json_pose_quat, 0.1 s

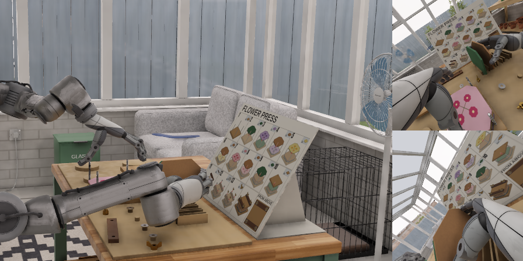R 781 -141 102, 1 100 -1, 100 -1 0, 104, tips 7 -26 126, 25 121 130, 7 118 131, -11 120 127. L 641 4 105, 2 -9 -100, -100 -1 -2, 104, tips 6 35 118, 25 -136 118, 6 -136 118, -11 -136 115. Base. Camera 274 -1629 526, 34 92 -19, 94 -34 3
{"right": {"position": [0.781, -0.141, 0.102], "rotation": [0.496, -0.504, -0.501, -0.500], "gripper": 0.104, "thumb": [0.007, -0.026, 0.126], "index": [0.025, 0.121, 0.130], "middle": [0.007, 0.118, 0.131], "ring": [-0.011, 0.120, 0.127]}, "left": {"position": [0.641, 0.004, 0.105], "rotation": [0.024, 0.709, -0.704, 0.040], "gripper": 0.104, "thumb": [0.006, 0.035, 0.118], "index": [0.025, -0.136, 0.118], "middle": [0.006, -0.136, 0.118], "ring": [-0.011, -0.136, 0.115]}, "base": [0.000, 0.000, 0.000]}

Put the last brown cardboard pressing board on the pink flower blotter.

{"right": {"position": [0.780, -0.141, 0.124], "rotation": [0.489, -0.511, -0.507, -0.492], "thumb": [0.005, -0.024, 0.127], "index": [0.025, 0.115, 0.132], "middle": [0.007, 0.118, 0.132], "ring": [-0.011, 0.118, 0.128]}, "left": {"position": [0.663, 0.024, 0.135], "rotation": [0.038, 0.710, -0.702, 0.026]}}
